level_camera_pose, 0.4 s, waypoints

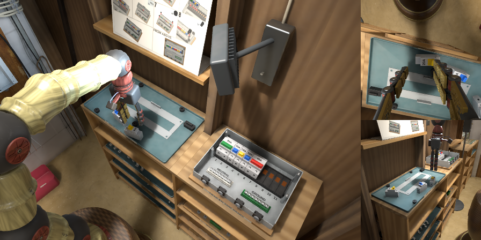R -194 780 613, 2 100 1, -93 1 37, 55. Base. Camera 919, -1 79 61, 100 1 0
R452695403502600501407501537055 B500500500

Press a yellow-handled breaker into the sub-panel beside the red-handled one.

R447697406500600500409500541055
